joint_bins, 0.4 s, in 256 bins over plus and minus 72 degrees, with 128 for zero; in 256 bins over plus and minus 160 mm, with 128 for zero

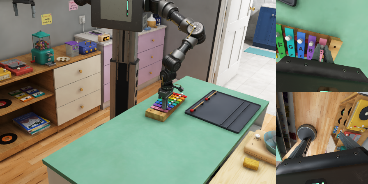R joints -2 128 1 118 -70 32 124, 350 -528 1286, 0 0 -100, 0 -100 0, 110. L joints 69 51 -110 89 -52 -12 20, 447 415 848, 0 0 -100, 96 -28 0, 13. Torso joints 895. Base. Camera 1978 586 1688, -88 -19 -44, -24 97 5

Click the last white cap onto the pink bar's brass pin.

127 128 128 128 128 128 128 255 125 126 128 124 130 128 126 0 128 128 128 128
